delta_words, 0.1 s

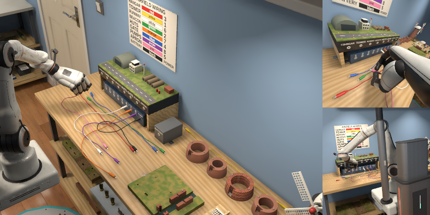R -423 1088 1660, 21 94 28, 94 -12 -32, 0, tips 24 52 154, 27 77 157, 9 64 89, -14 61 80, -31 59 73. Base. Camera 1181, 0 59 81, 100 0 0

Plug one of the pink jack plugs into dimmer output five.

R right 40 down 11 near 24 tipnear 1 cw 9 tipright 2 open 1t501509497i501491496r500500500l501500500 B500500500
